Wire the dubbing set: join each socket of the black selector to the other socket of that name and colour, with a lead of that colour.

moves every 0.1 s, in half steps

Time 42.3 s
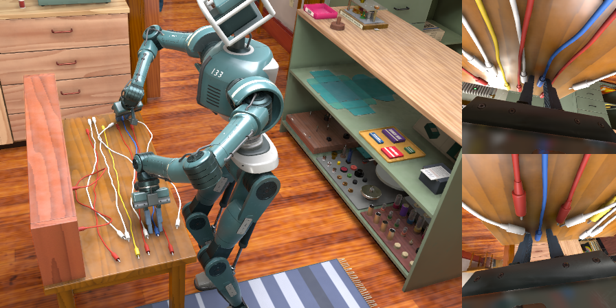C536 R405772686465581546420500440029e436700729 L462773524520582447594500535020e496694504

hold
L500502500500500500500
hold
hold
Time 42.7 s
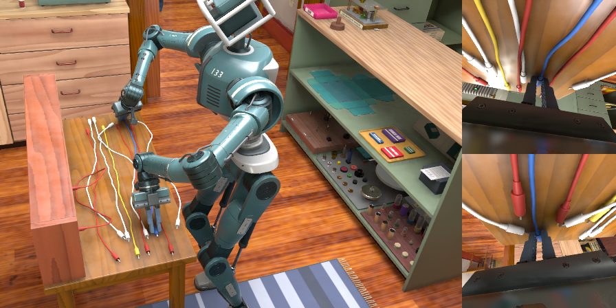C536 R405772686465582546420500440012e436700729 L462773524520582447594500535011e496694504

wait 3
R503496500 L498494501
R504484495500498500500 L496484505
R502466479500494500500 L489466508500506500500
R499454461500490500500 L480456510500514500500
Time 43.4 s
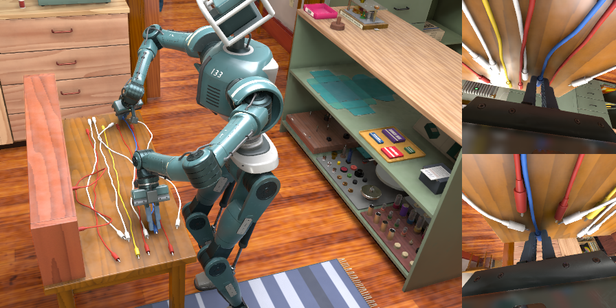C536 R406769684464582545421500438011e436699729 L461769525519582446594500533011e496692504

R494452437500482500500 L469454508500526500500
R490456418500474500500e462494451 L457458506500536500500
R485458405500468500500e457490440 L451462504500542500500e491468504
R483462401500466500500e459492436 L448468503500546500500e492468503
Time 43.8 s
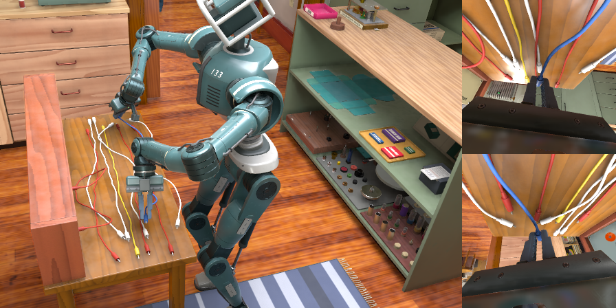C536 R404759668457582539433500426011e429698720 L453760527506582444599500510011e494686504

R482472400500464500500e463496435 L445474503500548500500
R483482398500460500500e468496435 L445484503500552500500
R482492397500456500500e473498438 L445492503500554500500
R482498397498456501500e477496440 L448498503500554500500
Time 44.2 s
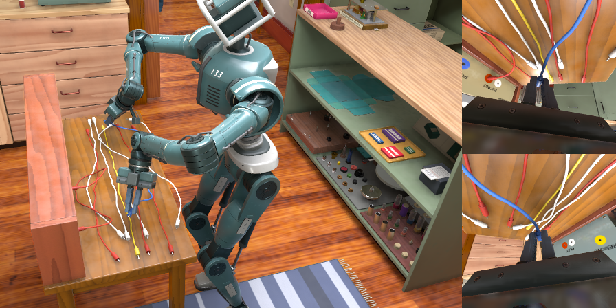C536 R400755647448582525457501410011e422697707 L442757527485582445596500474011e494682504

R482500397498454501500 L446500504500554500500
R485500397500454500500 L445500505501556502500
R485500397500454500500 L445500505501556502500
R484500396498454501500 L447500506500556500500
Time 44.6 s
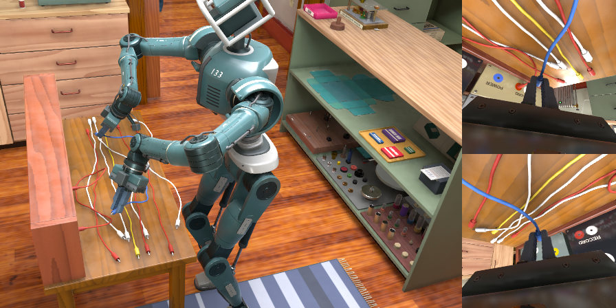C536 R396755626443582508488501401011e418697695 L430757528465582456578500438011e497680503

R485500397497456500500e491494450 L449500507500554500500
R486500399499458498500e493494446 L449500507500550500500
R487500403500466500500e495498442 L452500505500540500500
R488500408500474500500e497500438 L454500504500530500500
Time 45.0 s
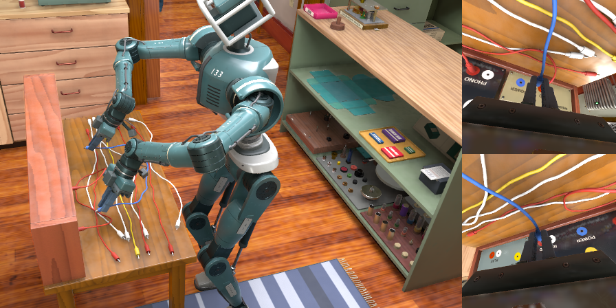C536 R393755604443582490518501402011e417696683 L419757530452582471552500415011e498679502

R488500412500480500500e500502436 L455500506501524502500
R488500415498482501500e503502436 L456500504501520502500
R490504421498486501500e505500439 L461504504500516500500
R487508431500488500500e509508447 L465508503500514500500
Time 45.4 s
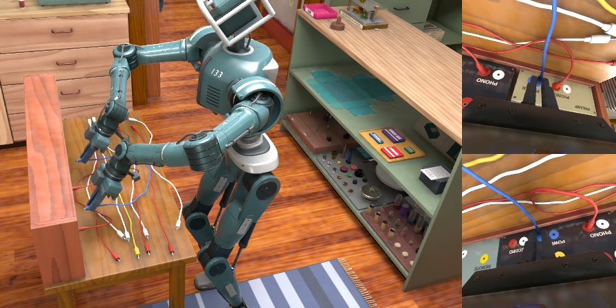C536 R391755586445582483530501405011e417696669 L410757531447582479539501408011e495679504

R488516452500492500500e508510460 L471516501500510500500
R488524474 L479524498
R492524489 L489524498
R495518496 L494516499
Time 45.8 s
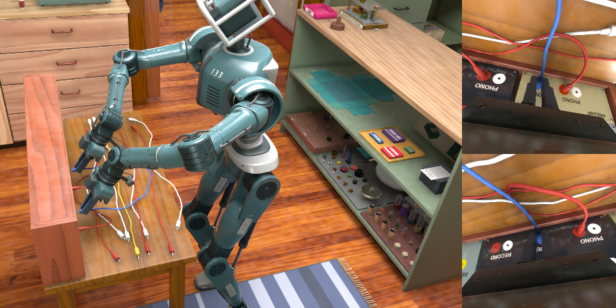C536 R388759579446582481534501406011e418699663 L406761531446582481534501406011e492682506

R497508500500498500500 L499508498
hold
L500500500
hold
R500500500
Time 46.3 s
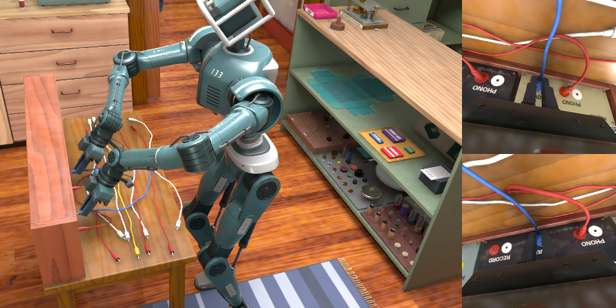C536 R388760579446582481535501406011e419699663 L405762531446582481535501406011e492682506

R496500498500502500500 L496500498
R492500499 L492500499
R488500497 L488502497
R485502496 L486502495
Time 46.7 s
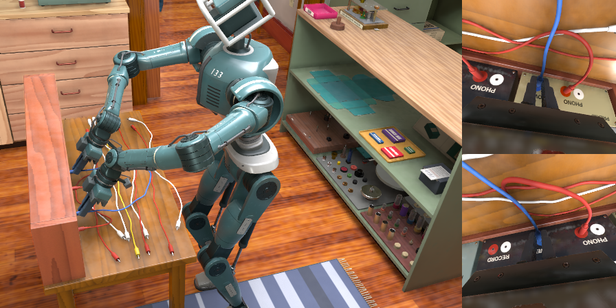C536 R386760579446582481534501406011e419699662 L404762530447582481535501406011e491682507

R482502496 L484502495498502501500
R479500495498500501500 L480500492
R468500493498500504500 L471498491500500503500
R458500493 L463498487499500506500
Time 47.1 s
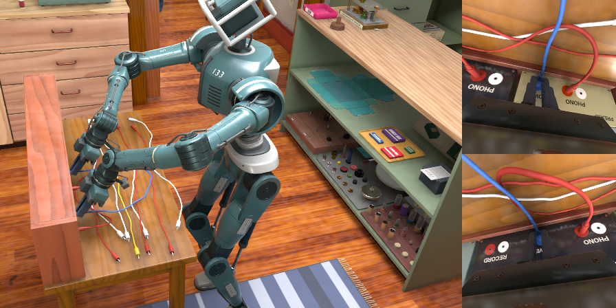C536 R384761578447582481534500406011e419700661 L402763530447583481534500406011e489683508

R455500496497502507500 L461498486497500507500
R452500495 L458498486
R452500495497502510500 L458498486
hold
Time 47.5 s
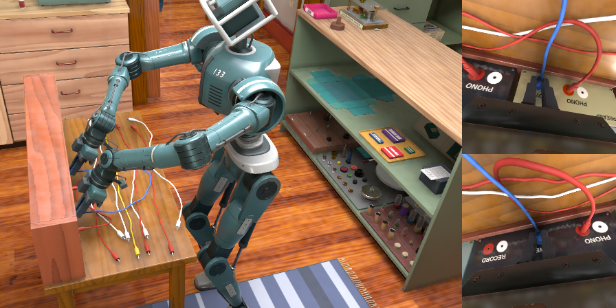C536 R383761578447583481535500406011e419700661 L401763529448583481534500406011e488683509

hold
R479500498498502504500 L483498493499500506500
R497500500500502500510 L496500498500500500510
R500500500500500500506 L500500500500500500506
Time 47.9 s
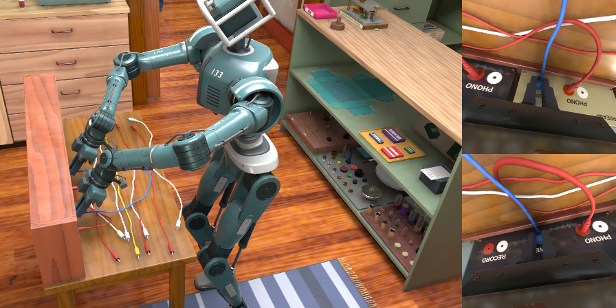C536 R383761578448583481534500406017e419700661 L401763529448583481534500406015e488683508

hold
R503500500
hold
R503496500e498490501 L503496500
